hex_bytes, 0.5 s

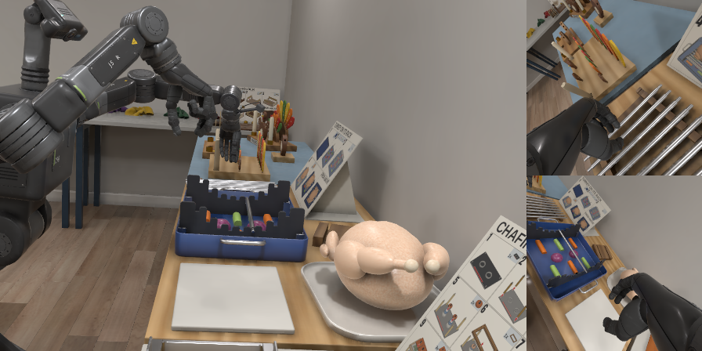R -141 167 1157, 0 100 0, 88 0 48, 32, tips 15 23 124, 23 71 125, 7 70 126, -10 40 66, -21 39 60. L -73 375 1974, 4 96 -28, 0 -28 -96, 16, tips 15 -32 124, 21 -62 125, 4 -62 125, -13 -62 122, -27 -65 109. Base. Camera 1349, 2 21 98, 100 -8 0

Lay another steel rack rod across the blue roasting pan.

804805800800800800AA18008008008008008008008008008008008008008008007C962097477681C61FD72800800800800800800800800800800800800800800800800800800
